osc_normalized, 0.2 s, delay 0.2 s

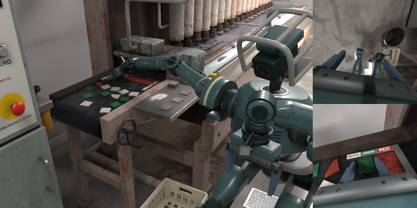R 49 -987 816, 19 -79 -58, -97 -23 0, 53. L 395 132 930, 0 0 -100, 0 -100 0, 110. Base. Camera 955 395 1433, -61 -66 -44, -73 68 -2

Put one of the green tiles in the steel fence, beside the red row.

[-0.077, -0.018, 0.016, -0.022, 0.097, 0.000, 0.03, 0.000, 0.000, 0.000, 0.000, 0.000, 0.000, -1.00, 0.000, 0.000, 0.000]
